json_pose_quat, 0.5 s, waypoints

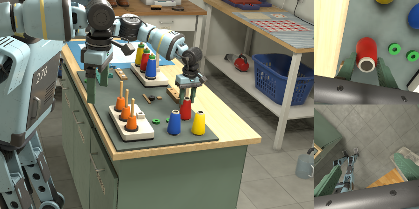R 400 -407 432, 0 0 -100, 0 -100 0, 110. L 592 341 100, -1 1 -100, -83 -56 0, 42. Base. Camera 714 -1513 936, -12 90 -42, 98 17 8
{"right": {"position": [0.400, -0.407, 0.432], "rotation": [0.001, 1.000, 0.000, 0.000], "gripper": 0.110}, "left": {"position": [0.592, 0.341, 0.100], "rotation": [0.001, -0.883, 0.470, 0.004], "gripper": 0.042}, "base": [0.000, 0.000, 0.000]}

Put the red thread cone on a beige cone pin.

{"left": {"position": [0.571, 0.326, 0.143], "gripper": 0.039}}
